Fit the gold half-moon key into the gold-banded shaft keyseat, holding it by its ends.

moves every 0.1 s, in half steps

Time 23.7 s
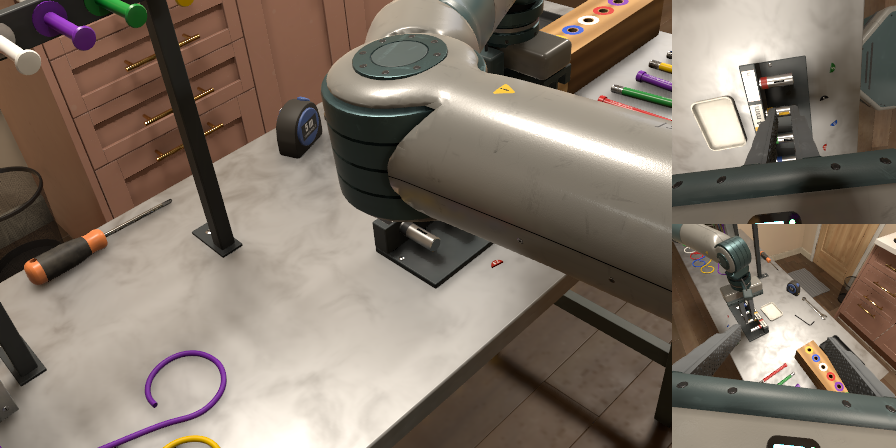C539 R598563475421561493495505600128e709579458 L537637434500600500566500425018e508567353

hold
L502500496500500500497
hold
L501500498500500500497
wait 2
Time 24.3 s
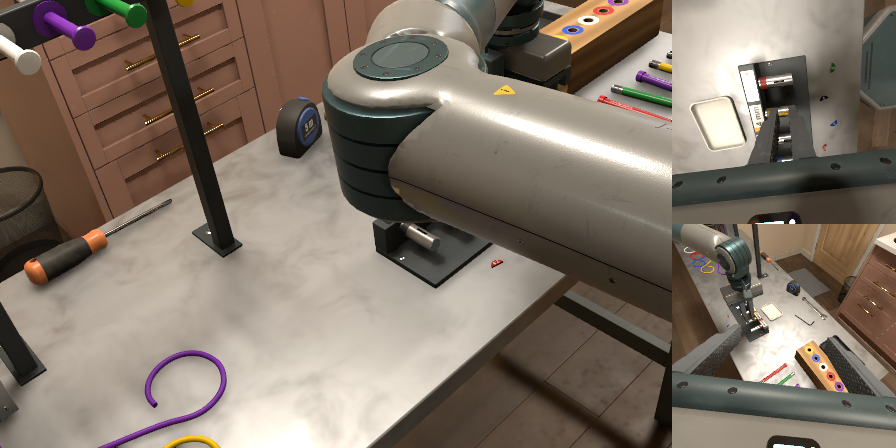C539 R598563475421561493495505600128e709579458 L537637434500600500566500425015e508567353

hold
L499498497
hold
L499496497
hold
hold
L501496498
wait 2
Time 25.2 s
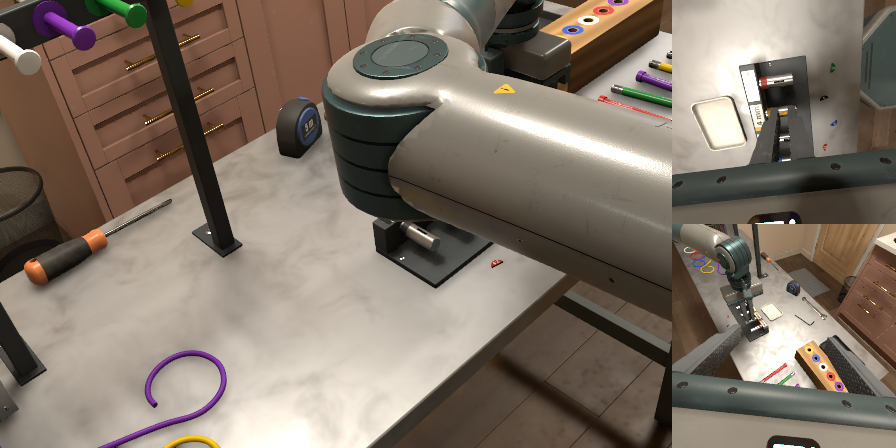C539 R598563475421561493495505600128e709579458 L537637434500600500566500425013e508567353

L500498496500500500509
hold
L499498497
hold
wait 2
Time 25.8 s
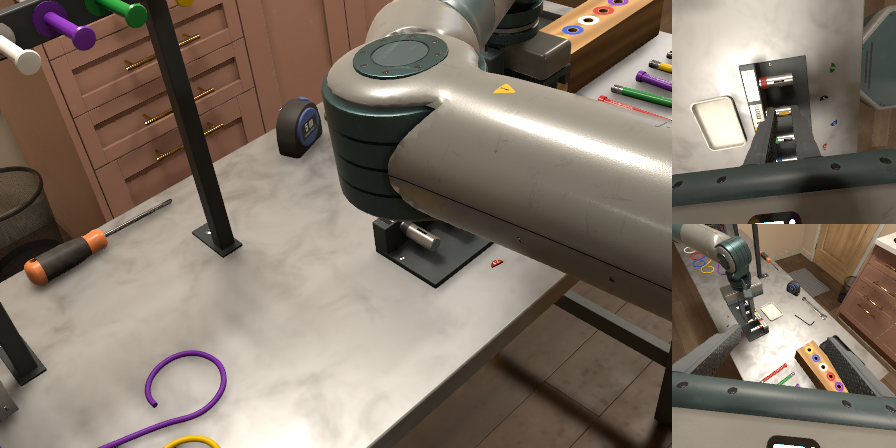C539 R598563475421561493495505600128e709579458 L537637434500600500567500425022e508567353

L500480496
L501460494506500501511
L502438490524500506500
L504428482543500512519
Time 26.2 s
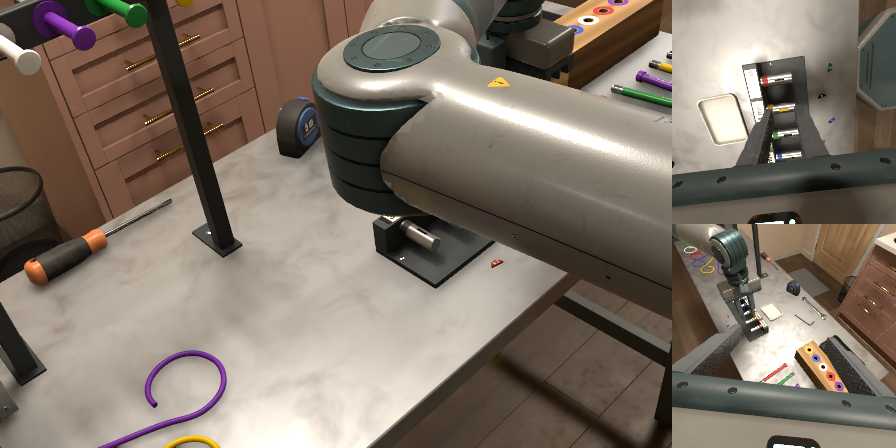C539 R598563475421561492495506600128e709579458 L537631433499600504567504425033e505564351

L508422468558500517500
L510422458564500519508
L514428454563500517500
L516438455559502515500
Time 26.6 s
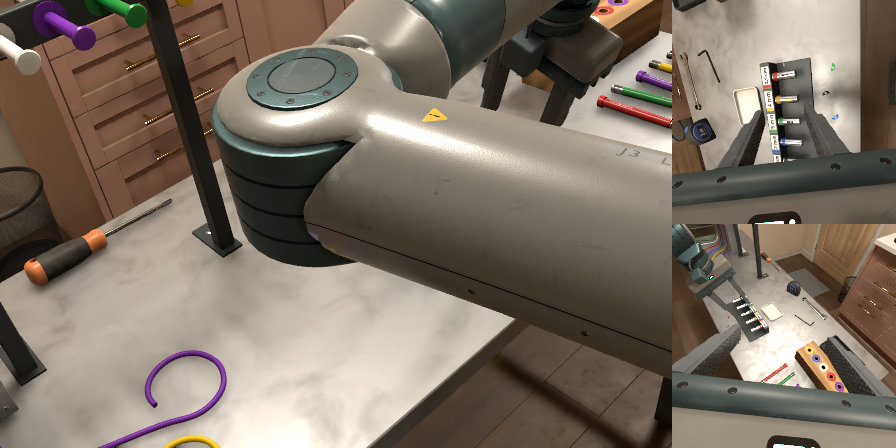C539 R598563475421561493495505600128e709579458 L538618427487591540564539434060e493559335

L515450461547502512500
L512462468535500509500
L506476481520500504500
hold
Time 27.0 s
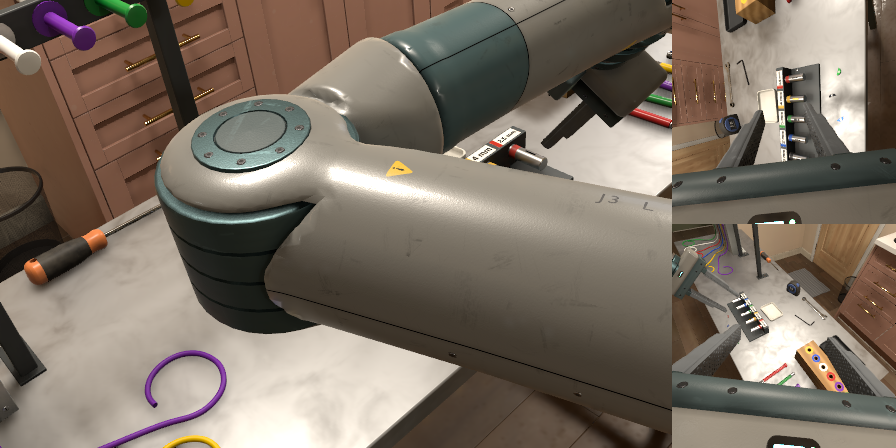C539 R598563475421561493495505600128e709579458 L541611422482577561561558445060e488561326

L500496496
L502498496500500500500
hold
hold
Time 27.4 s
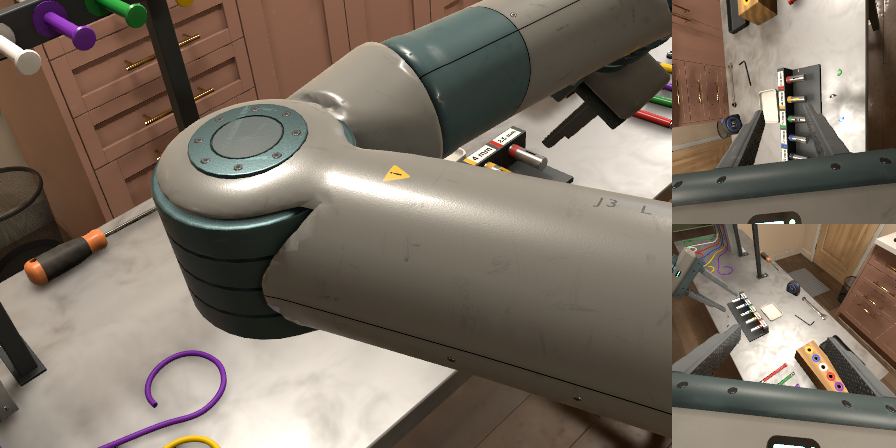C539 R598563475421561493495505600128e709579458 L541610422481577562560558446060e488561326

hold
hold
hold
hold
